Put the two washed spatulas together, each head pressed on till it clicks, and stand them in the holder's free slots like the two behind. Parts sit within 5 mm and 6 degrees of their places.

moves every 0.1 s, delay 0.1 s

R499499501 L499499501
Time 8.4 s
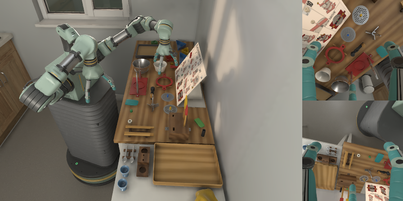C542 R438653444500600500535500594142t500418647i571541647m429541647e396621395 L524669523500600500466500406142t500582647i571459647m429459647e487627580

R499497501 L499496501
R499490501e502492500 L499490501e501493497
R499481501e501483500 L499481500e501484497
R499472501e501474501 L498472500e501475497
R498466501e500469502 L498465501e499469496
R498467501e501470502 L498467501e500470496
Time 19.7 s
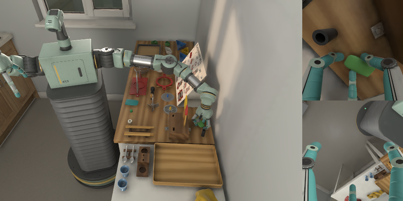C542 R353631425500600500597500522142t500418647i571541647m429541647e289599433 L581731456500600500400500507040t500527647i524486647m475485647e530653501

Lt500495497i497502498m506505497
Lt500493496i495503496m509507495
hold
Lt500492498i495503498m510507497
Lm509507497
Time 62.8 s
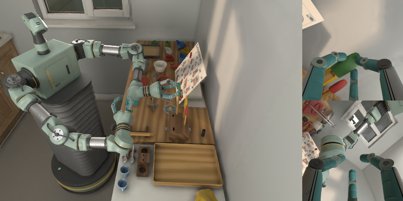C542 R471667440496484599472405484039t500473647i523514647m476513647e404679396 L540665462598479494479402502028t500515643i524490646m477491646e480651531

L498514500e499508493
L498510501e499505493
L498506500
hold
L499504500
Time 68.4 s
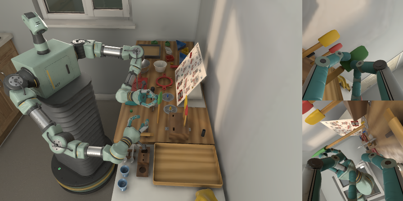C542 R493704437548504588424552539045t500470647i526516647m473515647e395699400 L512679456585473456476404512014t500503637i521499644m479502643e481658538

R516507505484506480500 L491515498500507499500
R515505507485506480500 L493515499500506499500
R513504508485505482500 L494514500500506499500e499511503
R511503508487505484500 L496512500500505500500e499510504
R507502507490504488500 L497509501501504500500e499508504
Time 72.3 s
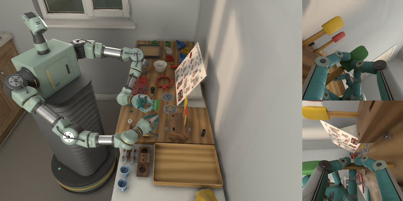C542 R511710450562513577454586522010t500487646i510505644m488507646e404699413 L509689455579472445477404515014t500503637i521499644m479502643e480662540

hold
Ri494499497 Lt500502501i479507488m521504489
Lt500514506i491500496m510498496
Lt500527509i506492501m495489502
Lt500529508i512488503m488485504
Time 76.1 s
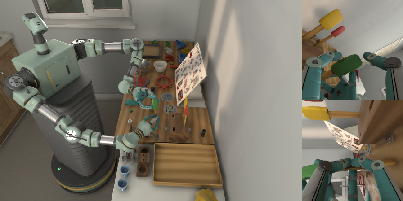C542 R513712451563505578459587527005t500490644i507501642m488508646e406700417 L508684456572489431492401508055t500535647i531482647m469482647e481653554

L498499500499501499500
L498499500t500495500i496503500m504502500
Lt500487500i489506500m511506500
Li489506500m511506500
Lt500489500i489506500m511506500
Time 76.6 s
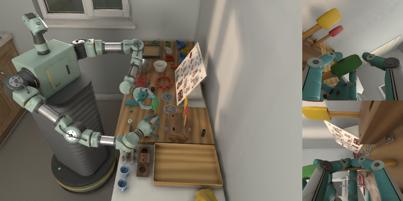C542 R513712451563505578459587527005t500490644i507501642m488508646e406700417 L508684456570487430491401510047t500530647i527484647m472484647e480654555

Lt500498498i496502498m503502498
Lt500495496i492504495m508504495
Lt500492495i489506493m511506493
Rt500505498i493503498 Li489506495m511506495
hold
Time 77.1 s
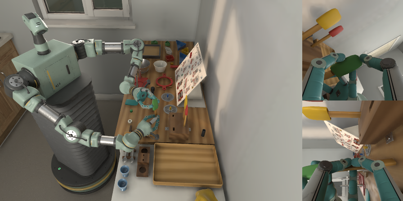C542 R513712451563505578459587527005t500490644i507501642m488508646e406700417 L508684456570487430491401510037t500526646i524487646m476486646e480654555

Lt500493498
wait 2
R498498499501500501500 L500498498501500501500
R499498498503500502500 L503498496503500502500
R501498497505500504500 L507497492505500504500
R502498495506500506500e513482510 L509497490506500506500e501489494
R502498495506500506500e514480510 L509497489506500506500e501491495
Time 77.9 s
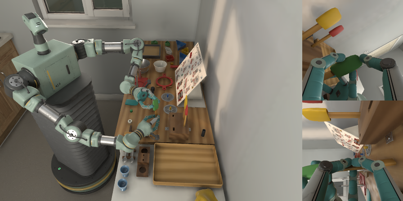C542 R513712451563505578457586529005t500490644i507501642m488508646e407699417 L510684455570489430493401507037t500525646i523487646m476487646e481652554

R501498496505500505500e513481510 L508499490505500506500e500495496
R500498497504501504500e510486506 L505501493504500504500e500498496
L502502496
R497498500501500501500 L499502498
hold
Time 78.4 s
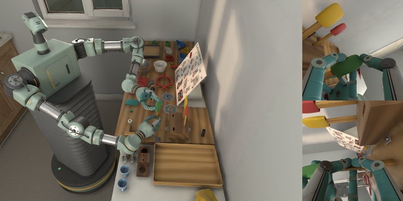C542 R515712449563503578452580535005t500491644i507501642m488508646e411694420 L513684452571499429499400501037t500526646i524488646m476487646e481650553

Lt500492497i490504496m510503496
hold
hold
L498502500
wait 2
R496497501
hold
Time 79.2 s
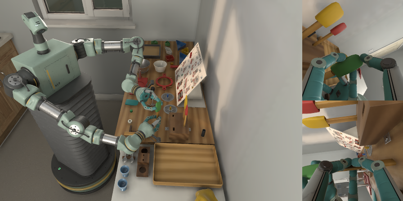C542 R515712449562503578452580535005t500491644i507501642m488508646e411693420 L513684451571499429499400501037t500527646i524488646m476488646e481650553

hold
hold
hold
Ri492504498m513489491 L498505500t500484493i482507492m517507493
L498508500t500477489i473512486m526512487
L498514500t500476488i472513484m527513485
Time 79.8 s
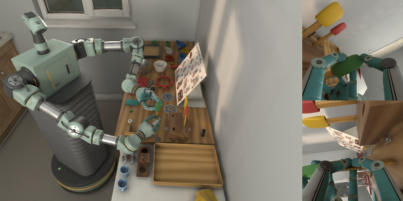C542 R515712449562503578452580535005t500491644i507501642m488508646e411693420 L513684451571499429499400501037t500527646i523488646m476488646e481650553

L499519500i472512485
L499522501m527511486
L499522501i473511485m527511485
hold
L499513501
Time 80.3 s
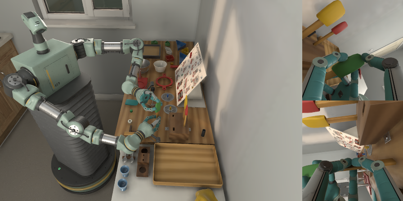C542 R514712449562504578452580535005t500491645i507502642m489508646e411693420 L513687451571497429497400502036t500530647i523493645m477493645e481653552

L498509501
L498506501
L498505501
hold
hold
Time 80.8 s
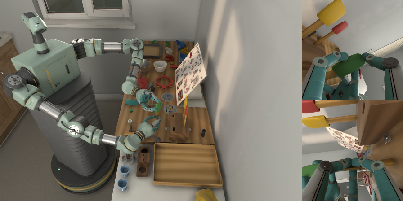C542 R514712449562503578452580535005t500491644i507502642m488509646e411693420 L513687451571497429498400502036t500531647i523494645m477493645e481653553

hold
Rt500504498i493505498m512489492 L498500501501500500500t500477491i477507489m522507489
Rt500503498i496501498m509492494 L498495501500500500500t500480493i481505492m519505492
Rt500501499i498501499m503497498 L498494500t500482494i483503493m516504493
Rt500499500i501500500m499500500 Lt500485495i485504494m514504494
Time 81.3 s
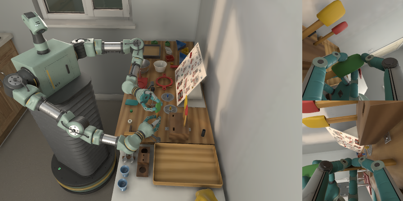C542 R514712449562503578452580535005t500490644i507501642m488509646e411693420 L513686451571498429498400501036t500529646i523491645m477491645e481652553

Rt500498500i502501500m498501500 L497497500500500499500t500488496i487505494m513505495
Rt500497500i503502501m498501500 Lt500490497i488505495m512506495
Rt500496500i504503501m497502500 Lm511505496
Rt500486501i514510503m490505500 Lt500491497i489505495
Rt500484502i515511503m488505500
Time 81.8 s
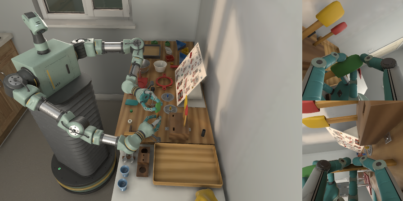C542 R515712449562503578452580535013t500486645i511503643m485511647e411694420 L513686451571497429498400501037t500527646i523489646m476489646e481652553

Rt500486502i513510503 Lt500492497i488505495
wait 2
Lt500492498i489505496
R496498500t500499500
R494498497 L498497499
R491497493 L498495499
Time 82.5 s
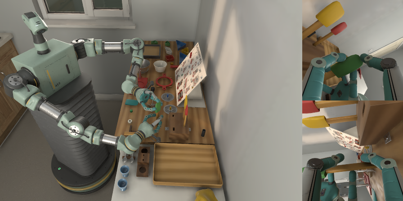C542 R515712449562503578452580535044t500470647i525514646m474515647e411694420 L513686451571497429498400502037t500527647i524489646m476489646e481652553

R485496485i501501500 L497490499500498499500
R480494479 L496482499500496498500
R476490474 L494474499500492496500
R475485473 L493467499501488493500
R476481475 L494466500501484491500
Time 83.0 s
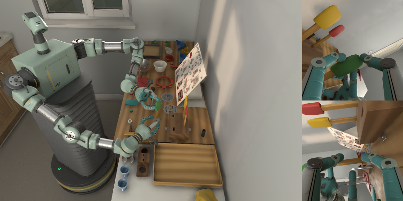C542 R510711444562504578452580535045t500470647i526515646m474515647e405698414 L512682451573496432496400501037t500527647i524489646m476489646e481651552

R478479477 L496467501501481490500e502501472
R482482481 L499472502501480489500
R487486486 L501476503501479489500
R492491492 L504483503502478489500
R495495497 L506488503501478489500
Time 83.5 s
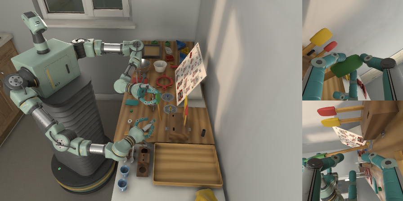C542 R503705435562504578452580535045t500470647i526515646m474515647e396701404 L512669452586486451483401498037t500527647i524489646m476489646e481652543

L509494503501478488500
L512497503501479488500
L514501504501479489500
L515503504501480490500t500493498i488506495
L513505503501484491500
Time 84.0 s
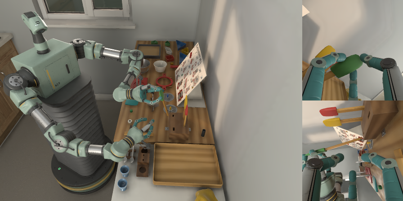C542 R502704434562503578452580535045t500470647i526515646m474515647e396701403 L517667454594473478470405489037t500527647i524489646m476489646e479664532

L510504503501488493500
hold
hold
hold
L499499501
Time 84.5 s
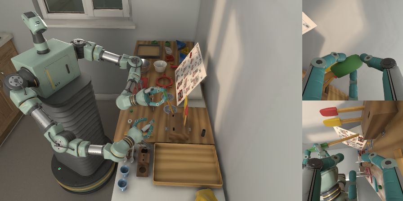C542 R502704434562503578452580535045t500470647i526515646m474515647e396701403 L521668455593465493464408483037t500527647i524489646m476489646e477670526

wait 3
R499498501
R500498501 L500498501
hold
R500498501
hold
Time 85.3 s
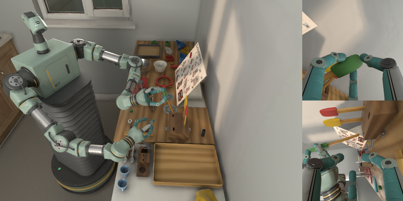C542 R502704434562503578452580535045t500470647i526515646m474515647e396701404 L521668455593465493464408483037t500527647i524489646m476489646e477670526

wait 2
L498500501
L498503501500500499500
L498506501500500498500e499503495
L498509501e499503495
L499509500500500498500t500494498m512506495
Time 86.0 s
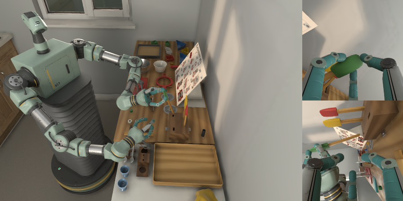C542 R502704434562503578452580535045t500470647i526515646m474515647e396701404 L521669455593464493464408483037t500527647i524489646m476489646e477670526

L499508500
L498507500
L497507499
L495504497
L493502495
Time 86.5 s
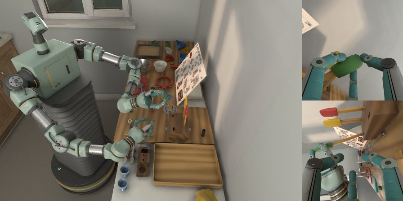C542 R502704434562503578452580535045t500470647i526515646m474515647e396701404 L521673455593463493462409483037t500527647i524489646m476489646e477672525

L494500495499501501500
L499498497498500504500
L509496503495500509500
L519494510493500513500
L528493517490500517500
